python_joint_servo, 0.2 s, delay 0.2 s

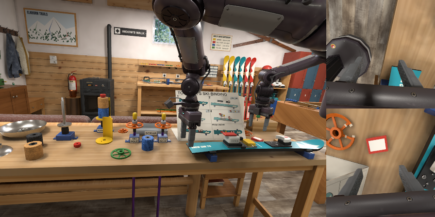R joints 104 45 -126 100 -64 4 49, 476 -257 98, 0 -3 -100, -100 -6 0, 70. L joints 110 56 -128 111 -66 3 -142, 433 274 122, 0 0 -100, 97 -25 0, 68. Torso joints 789. Base. Camera -33 642 385, 85 -46 -24, -46 -88 6
right.servo_j([1.814, 0.793, -2.202, 1.743, -1.114, 0.076, 0.853])
right.gripper.move(0.070)
left.servo_j([1.917, 0.972, -2.227, 1.938, -1.159, 0.054, -2.479])
left.gripper.move(0.068)
torso.move(0.789)
base.move(0.000, 0.000, 0.000)

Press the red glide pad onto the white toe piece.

right.servo_j([1.706, 0.872, -2.196, 1.633, -1.039, 0.056, 0.623])
left.servo_j([1.919, 0.972, -2.227, 1.938, -1.161, 0.055, -2.479])
